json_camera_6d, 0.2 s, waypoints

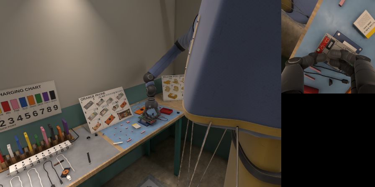R 96 216 1296, 5 94 33, -96 -5 28, 7, tips 0 -15 158, 15 14 160, -15 14 160. Base. Camera 676, -5 -94 -33
{"arm": {"position": [0.096, 0.216, 1.296], "rotation": [-0.280, 0.331, -0.901, -0.959, -0.049, 0.280], "gripper": 0.007, "thumb": [0.000, -0.015, 0.158], "index": [0.015, 0.014, 0.160], "middle": [-0.015, 0.014, 0.160]}, "base": [0.000, 0.000, 0.000]}

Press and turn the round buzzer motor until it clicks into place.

{"arm": {"position": [0.095, 0.212, 1.293], "rotation": [-0.276, 0.329, -0.903, -0.960, -0.048, 0.275], "gripper": 0.011, "thumb": [0.000, -0.019, 0.163], "index": [0.015, 0.014, 0.160], "middle": [-0.015, 0.014, 0.160]}, "base": [0.000, 0.000, 0.000]}
